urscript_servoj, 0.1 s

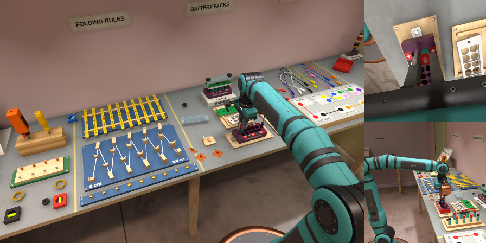R joints 35 -12 111 0 81 79, 443 -269 81, 1 0 -100, 91 -41 0, 16. Camera 63 454 809, 54 -51 -67, -69 -72 -2
servoj([0.6151, -0.2172, 1.9329, 0.0032, 1.4198, 1.3813])
rq_move(218)

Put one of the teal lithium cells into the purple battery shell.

servoj([0.6131, -0.2167, 1.9328, 0.0031, 1.4207, 1.3833])
rq_move(195)
